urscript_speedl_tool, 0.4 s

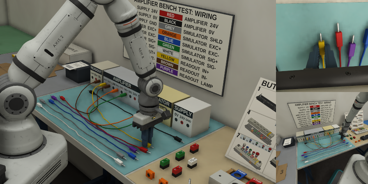R 59 685 1134, 0 100 -1, -70 -1 -72, 11. Base. Camera 700, 2 40 92, 100 -4 0

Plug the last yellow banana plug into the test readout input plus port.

speedl(in_tool([-0.009, 0.003, -0.092, 0.00, 0.00, -0.11]), a=5)
rq_move(255)
set_base([0.000, 0.000, 0.000])
